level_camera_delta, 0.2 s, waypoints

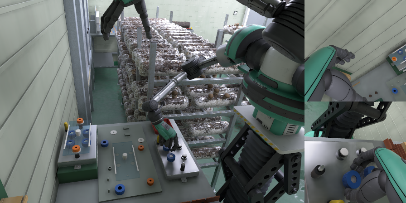R 114 664 762, -1 100 -2, 87 0 -50, 41, tips 15 19 125, 24 75 126, 7 75 126, -10 40 65, -22 39 59. L -59 115 577, 0 100 0, 98 0 22, 96, tips 15 12 123, 21 -106 124, 4 -106 125, -13 -107 122, -28 -104 102. Base. Camera 720, 3 48 87, 100 -6 0

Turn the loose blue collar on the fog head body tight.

R500499500501441500500t500500500i500500500m500500500r500500500l500500500 L500500500 B500500500
